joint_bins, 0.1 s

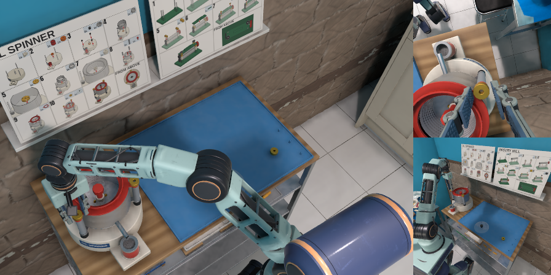R joints -15 40 18 62 -12 79 -134, 580 254 239, 0 0 -100, 25 97 0, 36. Torso joints 302. Base. Camera -3 526 1445, 32 -48 -82, -78 -62 6

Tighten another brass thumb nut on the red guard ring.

128 128 129 127 128 129 124 0 128 128 128 128
